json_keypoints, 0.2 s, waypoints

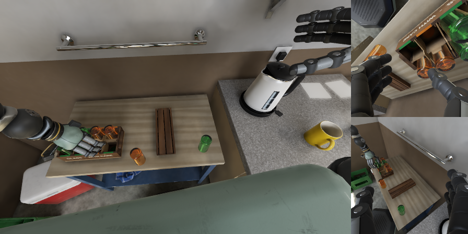R 353 -326 544, 57 69 -44, 79 -61 7, 126, tips 0 -75 145, 23 74 147, 0 74 147, -23 74 147. L 415 271 175, 16 -28 -95, 78 62 -5, 65, tips 0 42 145, 23 -40 147, 0 -40 147, -23 -40 147. Base. Camera 121 -14 708, 55 -10 -83, -19 -98 0
{"right": {"points": [285.0, -409.6, 597.1, 295.6, -281.9, 539.6, 411.2, -370.8, 549.1], "thumb": [0.0, -75.4, 145.1], "index": [23.0, 73.7, 146.7], "middle": [0.0, 73.7, 146.7], "ring": [-23.0, 73.7, 146.7]}, "left": {"points": [396.7, 304.5, 289.0, 448.6, 297.2, 173.1, 382.4, 244.7, 177.7], "thumb": [0.0, 42.4, 145.1], "index": [23.0, -39.7, 146.8], "middle": [0.0, -39.8, 146.8], "ring": [-23.0, -39.7, 146.6]}, "base": [0.0, 0.0, 0.000]}

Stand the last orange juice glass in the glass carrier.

{"right": {"points": [285.0, -409.7, 596.9, 295.6, -281.9, 539.6, 411.2, -370.8, 549.0], "thumb": [0.0, -75.3, 145.1], "index": [23.0, 73.6, 146.8], "middle": [0.0, 73.6, 146.8], "ring": [-23.0, 73.6, 146.8]}, "left": {"points": [379.8, 254.0, 287.5, 430.7, 247.3, 171.2, 365.0, 195.1, 175.8], "thumb": [0.0, 42.1, 145.1], "index": [23.0, -39.9, 147.0], "middle": [0.0, -39.3, 146.8], "ring": [-23.0, -40.1, 146.6]}}
